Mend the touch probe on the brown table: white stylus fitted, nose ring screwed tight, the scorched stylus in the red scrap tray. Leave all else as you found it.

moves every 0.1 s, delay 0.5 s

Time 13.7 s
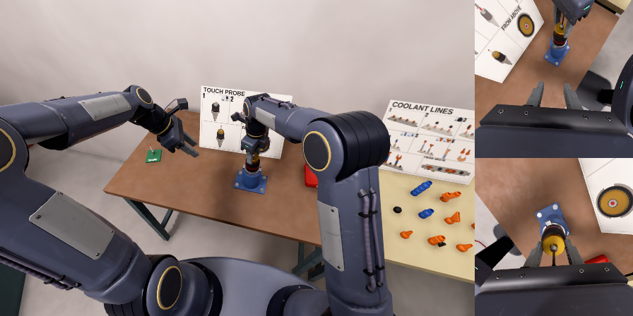C551 R517645364500600500547500589044e542555296 L467623354549586514527500404040e431539275 E510550

R501498498499444500500
R501498498499445500500
R501498498500443500500
R501498498500444500500e516508508
R501498497499445500500
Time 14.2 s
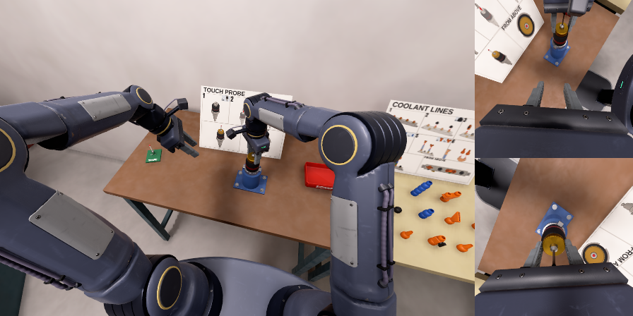C551 R517645364500600501447500585044e550556299 L467623354549586514527500404040e431539275 E510550

R501498498499445500500
R501498498500445500500
R501498498500444500500
R502498498500445499500
R502498498500443499500
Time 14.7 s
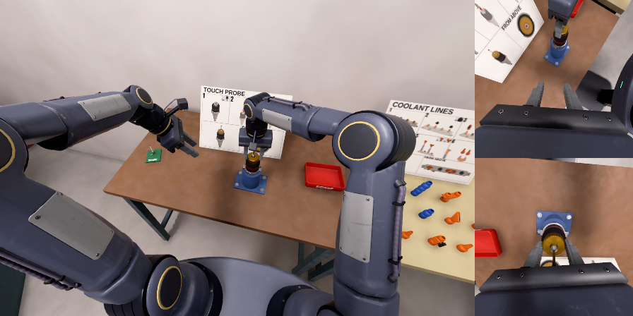C551 R517645364500600500400500497044e558559302 L467623354549586514527500404040e431539275 E510550

R502498498500443500500
R502498498500445500500
R502498498500444499500
R502498498500444499500e510511507
R502498499500444500500
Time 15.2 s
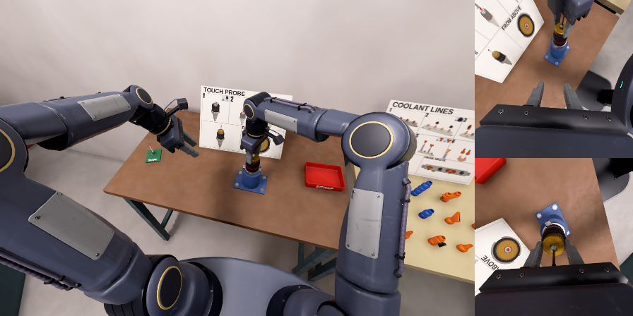C551 R517645364500600500452500412044e564563305 L467623354549586514527500404040e431539275 E510550

R502498499500443500500
R502498499500445500500
R502498499500445500500
R502498499500444500500
R501498499500444500500
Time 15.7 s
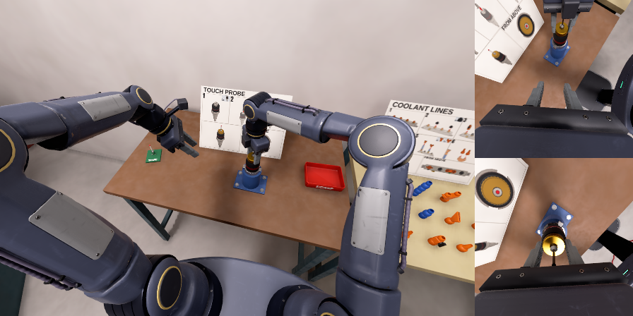C551 R517645364500600500551500414044e569568308 L467623354549586514527500404040e431539275 E510550

R501497499500444500500e507512505
R501497499500449500500
R501497499500456500500
R501497499500475500500
R501497499500490500500
